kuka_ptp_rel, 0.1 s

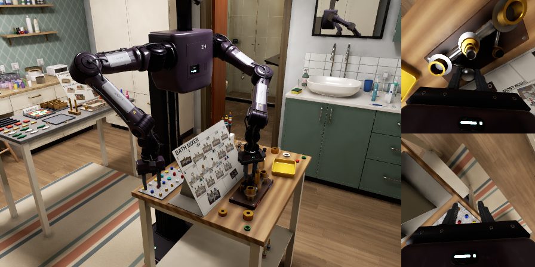R joints 69 98 -123 121 -40 -22 -48, 203 -402 110, 0 0 -100, -51 -86 0, 47. L joints 66 5 -107 66 -63 -14 -62, 442 -8 63, 0 0 -100, -54 -84 0, 32. Torso joints 922. Base. Camera 1047 -1119 814, -58 71 -40, 78 63 -1

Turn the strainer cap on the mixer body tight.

L: PTP_REL {A1 1.67, A2 -0.77, A3 -2.96, A4 0.48, A5 1.56, A6 2.18, A7 -10.63}
L: GRIP(21.9)
